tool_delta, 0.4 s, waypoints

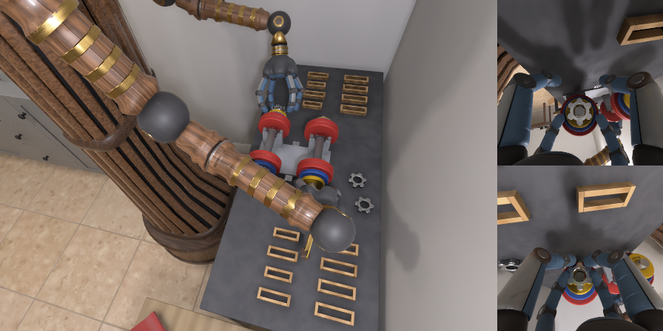R 107 748 352, -1 80 60, -44 -55 71, 38, tips 0 -24 175, 22 0 174, 5 34 179, -36 -5 179. L 50 752 735, -2 72 -69, 90 31 31, 105, tips 0 62 179, 61 0 179, 0 -62 179, -62 0 179. Base. Camera 1621, -8 84 54, 100 9 0

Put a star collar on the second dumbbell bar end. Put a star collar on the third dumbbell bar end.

R502498497500500500510t500483503i518500504m496505499r496505499 L500499500500501500501t500500500i500500500m500500500r500500500
